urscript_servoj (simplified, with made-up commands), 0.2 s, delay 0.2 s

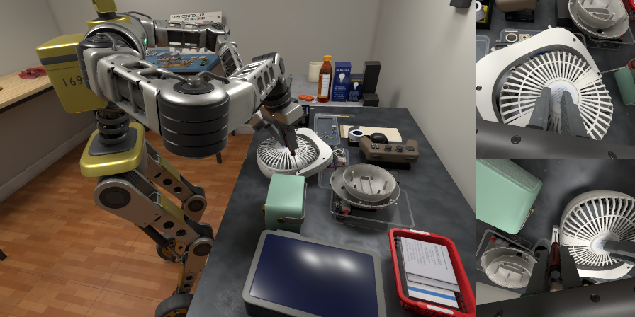R joints 80 65 -89 121 -111 77 -139, 425 -255 902, 28 0 -96, -28 96 -8, 14. L joints 81 5 -109 93 37 -47 -111, 456 -140 844, 48 -48 -73, -70 -71 0, 16. Torso joints 395. Base. Camera 184 -797 1271, 15 81 -57, 97 -24 -8
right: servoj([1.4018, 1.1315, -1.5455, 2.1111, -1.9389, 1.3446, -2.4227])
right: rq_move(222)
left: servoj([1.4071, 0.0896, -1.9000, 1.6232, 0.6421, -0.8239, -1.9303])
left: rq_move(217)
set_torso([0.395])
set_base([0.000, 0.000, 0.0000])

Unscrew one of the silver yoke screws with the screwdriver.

right: servoj([1.3671, 1.1358, -1.4984, 2.1051, -1.9316, 1.3592, -1.9051])
right: rq_move(254)
left: servoj([1.3977, 0.0809, -1.9093, 1.6023, 0.6532, -0.8145, -1.9387])
set_base([0.000, 0.000, 0.0001])
